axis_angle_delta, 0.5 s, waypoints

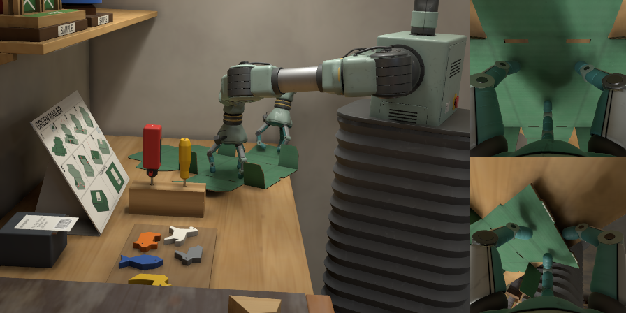R 550 -289 875, 1 34 -94, -87 -46 -17, 52, tips 0 -34 135, 29 17 135, -30 17 135. L 555 11 877, 0 -1 -100, 87 49 -1, 96, tips 0 56 146, 49 -28 145, -48 -28 146. Base. Camera -312 1636 1438, 45 -85 -27, -88 -48 5

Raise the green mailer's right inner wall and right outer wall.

right position: 0.2 3.6 4.1; rotation: 1.00 0.04 0.00 7.1; gripper: 5.2; thumb: 0.0 0.0 0.0; index: 0.0 0.0 0.0; middle: 0.0 0.0 0.0
left position: -0.1 0.1 -1.2; rotation: -0.37 -0.50 -0.79 0.5; gripper: 9.6; thumb: 0.0 -0.1 0.0; index: -0.1 0.0 0.1; middle: -0.1 -0.1 0.1
base: 0.0 0.0 0.0
